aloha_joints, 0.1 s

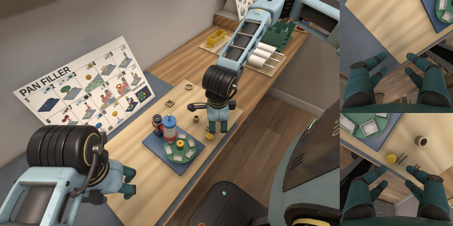R joints 100 27 -116 123 -89 76 -37, 318 -88 101, -7 -16 -99, 65 -76 8, 39, tips 18 -28 131, 19 28 131, -19 28 131, -19 -28 131. L joints 83 77 -84 127 -92 91 -80, 380 286 180, 0 1 -100, -64 -77 -1, 40, tips 19 28 131, 19 -28 131, -19 -28 131, -19 28 131. Torso joints 716. Base. Camera 204 262 608, 43 -43 -79, -74 -67 -3
[1.454, 1.344, -1.458, 2.213, -1.599, 1.590, -1.396, 0.36, 0.019, 0.028, 0.131, 0.019, -0.028, 0.131, -0.019, -0.028, 0.131, -0.019, 0.028, 0.131, 1.751, 0.463, -2.023, 2.139, -1.554, 1.323, -0.645, 0.35, 0.018, -0.028, 0.131, 0.019, 0.028, 0.131, -0.019, 0.028, 0.131, -0.019, -0.028, 0.131, 0.716, 0.000, 0.000, 0.000]

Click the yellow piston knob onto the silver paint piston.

[1.453, 1.345, -1.459, 2.213, -1.600, 1.588, -1.396, 0.36, 0.019, 0.028, 0.131, 0.019, -0.028, 0.131, -0.019, -0.027, 0.131, -0.019, 0.028, 0.131, 1.682, 0.418, -2.084, 2.093, -1.633, 1.283, -1.081, 0.36, 0.018, -0.028, 0.131, 0.019, 0.028, 0.131, -0.019, 0.028, 0.131, -0.019, -0.028, 0.131, 0.717, 0.000, 0.000, 0.000]
